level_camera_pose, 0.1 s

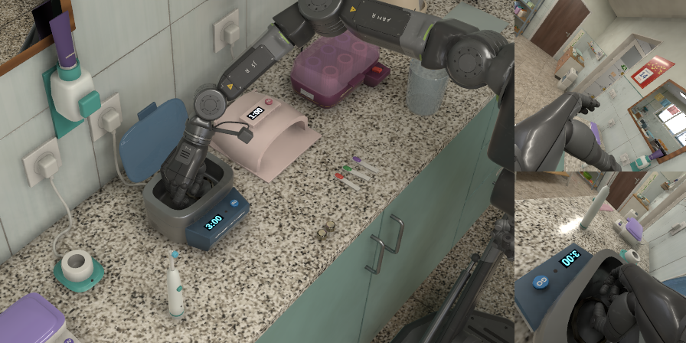R -126 1403 1187, -2 100 -2, -53 -3 -85, 6, tips 17 32 106, 18 62 108, 6 43 73, -10 40 64, -22 39 59. L 358 851 723, -82 9 57, 57 -1 82, 96, tips 15 12 123, 21 -106 124, 4 -106 125, -13 -107 122, -28 -104 102. Camera 2270, 1 74 67, 100 -1 0
R468851547498600498447497415006t500500500i500500500m500500500r500500500l500500500 L589713431418509557557499582096t500500500i500500500m500500500r500500500l500500500

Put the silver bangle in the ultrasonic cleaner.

R468850547498600498447497415008t500498500i499503499r500500502l501500501
